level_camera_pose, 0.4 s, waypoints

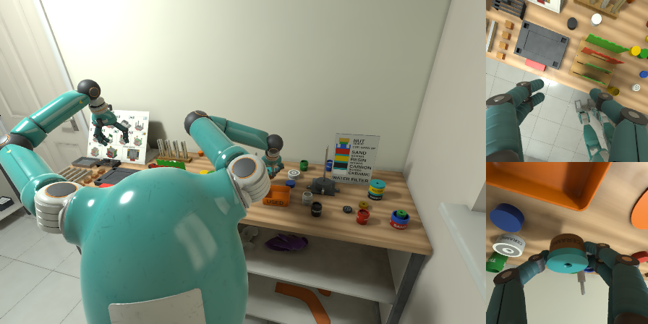R 81 639 1028, -5 86 50, -99 1 -11, 47, tips 0 -32 145, 12 31 146, -12 32 147. L -560 424 997, 1 97 26, 100 -1 0, 70, tips 0 44 145, 12 -43 146, -12 -43 146. Base. Camera 708, -3 49 87, 100 6 0
R520660507495586550401501489047t500500500i500500500m500500500 L360606499501597526600499500070t500500500i500500500m500500500 B500500500

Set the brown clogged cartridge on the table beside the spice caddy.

R518670508493586550401500487032t500535486i500471491m500470490 L360606499501597525600499500070i500501500m500501500
